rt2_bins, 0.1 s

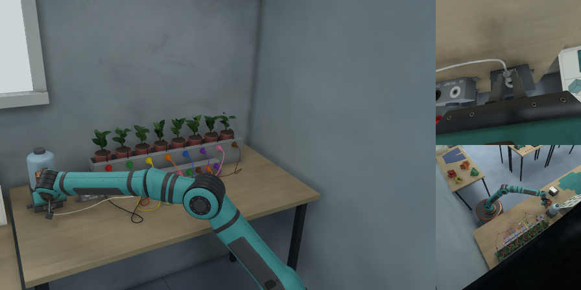R 945 548 51, 63 -11 -77, 17 99 -1, 16. Camera -440 917 910, 68 -61 -40, -65 -76 5

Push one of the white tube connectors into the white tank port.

0 131 127 128 128 128 129 254
